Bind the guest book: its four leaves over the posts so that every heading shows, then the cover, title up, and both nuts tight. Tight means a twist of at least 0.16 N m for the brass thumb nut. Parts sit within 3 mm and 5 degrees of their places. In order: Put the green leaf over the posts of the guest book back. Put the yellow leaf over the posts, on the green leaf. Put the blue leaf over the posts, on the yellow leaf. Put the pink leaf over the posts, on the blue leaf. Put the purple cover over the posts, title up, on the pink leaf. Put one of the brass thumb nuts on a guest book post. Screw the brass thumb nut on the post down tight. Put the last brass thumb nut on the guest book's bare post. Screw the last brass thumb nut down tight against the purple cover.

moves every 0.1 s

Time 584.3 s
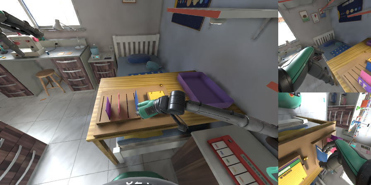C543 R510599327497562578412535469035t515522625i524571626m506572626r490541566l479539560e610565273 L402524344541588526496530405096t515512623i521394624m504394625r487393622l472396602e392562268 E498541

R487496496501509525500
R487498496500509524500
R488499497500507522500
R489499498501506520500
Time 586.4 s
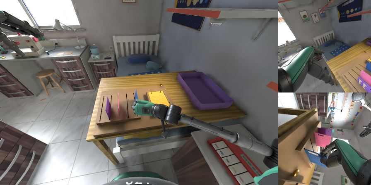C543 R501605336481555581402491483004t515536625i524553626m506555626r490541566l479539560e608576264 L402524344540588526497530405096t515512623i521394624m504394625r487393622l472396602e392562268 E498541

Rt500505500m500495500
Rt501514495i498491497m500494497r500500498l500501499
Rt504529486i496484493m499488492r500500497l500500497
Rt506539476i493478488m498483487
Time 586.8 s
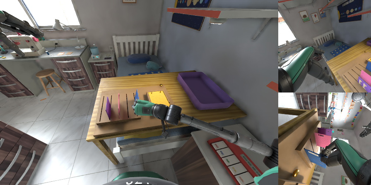C543 R501605336481555581402491483000t515539624i525550626m507552625r490541565l479539559e608576264 L402524344540588526497530405096t515512623i521394624m504394625r487393622l472396602e392562268 E498541

R500499500i492479489r500500497l501500497
R500493500t506539477i491479490m497481488r500500497
R501486500r500500497l501501498
R502479501500500497500t507538478i492477488r500500497l500500498
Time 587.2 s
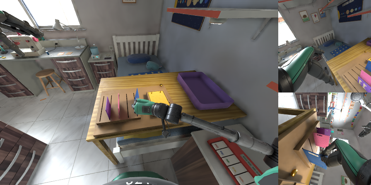C543 R501602336481555581402491483000t514540623i524550626m507552624r490540561l479539555e609575265 L402524344540588526497530405096t515512623i521394624m504394625r487393622l472396602e392562268 E498541

R502476501500499493500
R503478502501498486500r500500497l500500498
R505484503501498478500
R508488506501497474500
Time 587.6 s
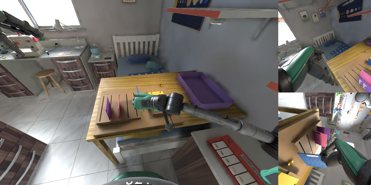C543 R503594337491557582402511481000t514540623i524549625m507552625r491540558l479540553e608569273 L402524344540588526496530405096t515512623i521394624m504394625r487393622l472396602e392562268 E498541

R512492508501497473500i493479489m498480488r499501498l500501499
R516496510501497473500
R518499511501497474500
R518501512501497474500r500502499l500501499
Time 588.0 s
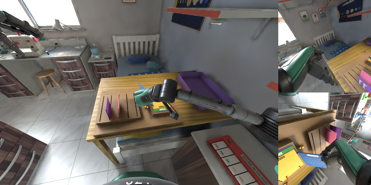C543 R510592341510555583415548478000t514540623i524549625m506552625r490541557l478541552e603562283 L402524344540588526497530405096t515512623i521394624m504394625r487393622l472396602e392562268 E498541

R518502512501498473500
R518503512501498473500
R517505511501498473500
R516508510501497473500
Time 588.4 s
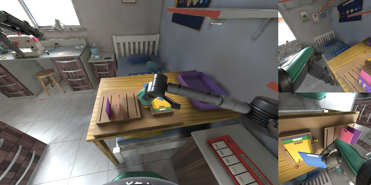C543 R518593346527546585442578476000t514540623i524549625m506552625r490543556l478541551e596558290 L402524344540588526497530405096t515512623i521394624m504394625r487393622l472396602e392562268 E498541

R514511509501497473500
R513514508501498474500e481493513
R512515507502498474500
R511516506502497475500
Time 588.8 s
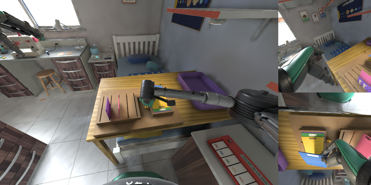C543 R524598350539530587478595477000t514540623i524549625m506552625r490543556l478541551e588556295 L402525344540588526497530405096t515512623i521394624m504394625r487393622l472396602e392562268 E498541

R509517505501497478500
R506513503501499484500t509539477i493478488
R503508501500499490500
R501504500
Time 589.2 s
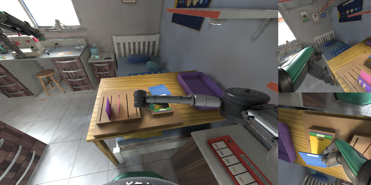C543 R527603352543519588503598478000t514540623i524550625m506552625r490543556l478541551e582556298 L402525344540588526497530405096t515512623i521394624m504394625r487393622l472396602e392562268 E498541

R501501500500500499500
hold
hold
hold
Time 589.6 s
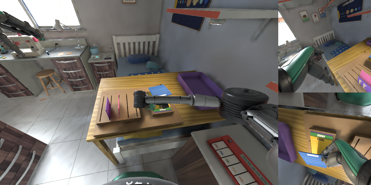C543 R528604352543518588504597478000t514540623i524550625m506552625r490543556l478541551e581557298 L402525344540588526497530405096t515512623i521394624m504394625r487393622l472396602e392562268 E498541

R500502500499501502500
R500505500498501504500
R500509500497502506500
R500512500497503508500
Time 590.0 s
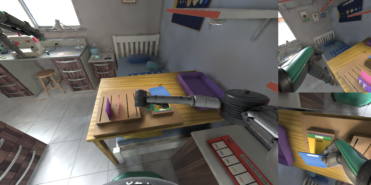C543 R527607352544524587497597475000t514540623i524550625m506552625r490543556l478541551e582558297 L402525344540588526497530405096t515512623i521394624m504394625r487393622l472396602e392562268 E498541

R500511500498503507500
R500509500
R500505500499500501500
hold
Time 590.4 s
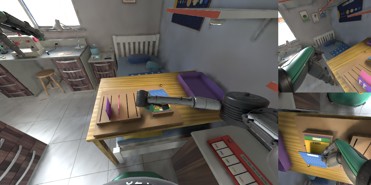C543 R527610352544528585492596473000t514540623i524550625m506552625r490543556l478541551e583559296 L402525344540588526497530405096t515512623i521394624m504394625r487393622l472396602e392562268 E498541

R500500500500500500500
hold
hold
R501502499
R501505499
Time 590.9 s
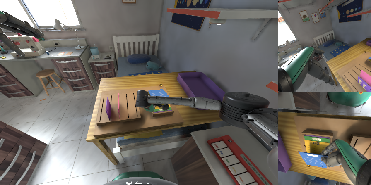C543 R528611352544528585492596473000t514540623i524550625m506552625r490543556l478541551e583560296 L402525344540588526497530405096t515512623i521394624m504394625r487393622l472396602e392562268 E498541

R501507500500500499500
R500507500
R500506500
R500505500
